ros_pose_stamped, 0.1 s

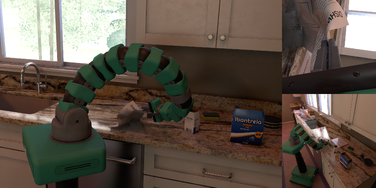R 445 148 142, -24 96 -16, -31 8 95, 2. Camera -260 -1191 619, 44 86 -26, 89 -45 3
pose: {position: {x: 0.4453, y: 0.1478, z: 0.1416}, orientation: {x: -0.200, y: 0.734, z: 0.649, w: 0.016}}
gripper: {position: 0.0016}

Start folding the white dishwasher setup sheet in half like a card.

pose: {position: {x: 0.4422, y: 0.1387, z: 0.1197}, orientation: {x: -0.194, y: 0.748, z: 0.635, w: 0.012}}
gripper: {position: 0.0004}
